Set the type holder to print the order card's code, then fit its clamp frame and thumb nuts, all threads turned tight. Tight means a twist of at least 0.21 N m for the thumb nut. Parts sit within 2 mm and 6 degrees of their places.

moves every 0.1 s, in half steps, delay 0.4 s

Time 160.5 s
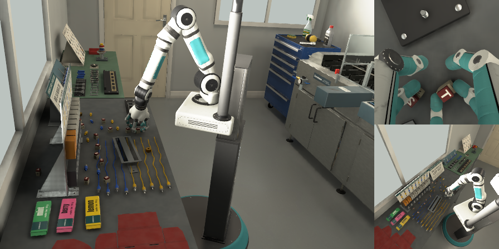C525 R451713686485593534537537415049t500468647i531490646m519526647r480527646l470490646e503563679

R500442512500516502500
R497424527500540500500r502499500
R496436543500564500500
R495466554500582500500
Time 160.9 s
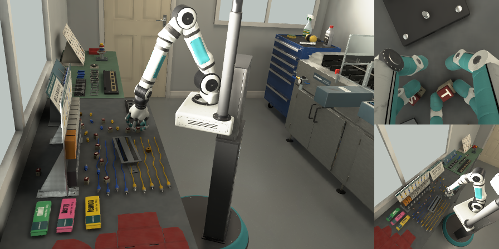C525 R451711686485593534537537415048t500468647i530490646m519526647r481526647l470490646e504563680

R492488560500592500500m499500500
R493496562500594498500
R493498564500594498500m498500499
R495498564502594500500
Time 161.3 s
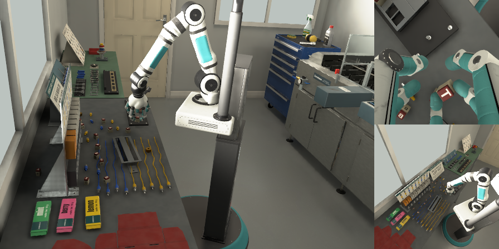C525 R451698693497593537505537407048t500468647i530490646m519526647r481525647l470490646e513559685

R495498564502594500500
R495500564500592500500
R497500565500592500500
R497498565502592500500
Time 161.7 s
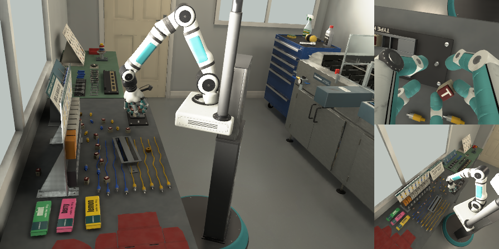C525 R450697704520593531450537422048t500468647i530490646m519526647r481525647l470490646e504562690

R497498565502592500500m498500500
R497498563500594502500r502500499
R499498563500594502500
R499498565500592500500
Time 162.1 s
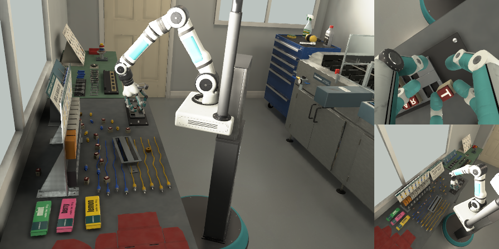C525 R449697719537593507409538481048t500468647i530490646m519526646r481525647l470490646e497566699

R499500565500592500500
R501500563500592500500
R501500561500592500500r502501500
R500500559502590500500
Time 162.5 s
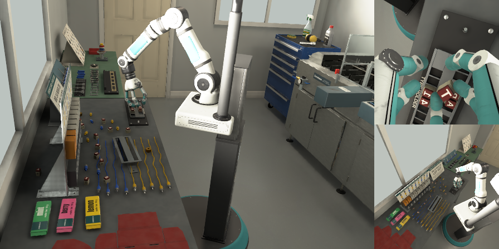C525 R448697732533593482419538545048t500468647i530490646m519526647r481525646l470490646e495569711

R500510547502570500500
R501522528500544502500
R502520512500522502500m497499500
R503508504
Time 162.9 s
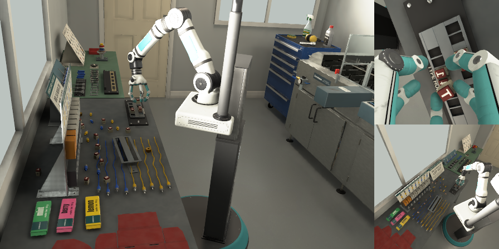C525 R447697746514592465467538586048t500468647i530490646m519526647r481526646l470490646e498571722

hold
Rr501500499
R502498500500500500500
Rr502499499
